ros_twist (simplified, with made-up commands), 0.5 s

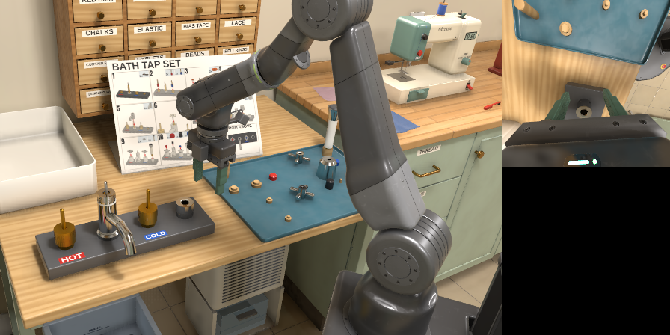R 507 -198 104, 1 0 -100, -91 42 0, 64. Camera 158 769 760, 22 -83 -51, -95 -30 9

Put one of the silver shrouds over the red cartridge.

twist: {linear: {x: -0.129, y: -0.182, z: 0.006}, angular: {x: 0.00, y: 0.01, z: 0.70}}
gripper: {position: 0.067}
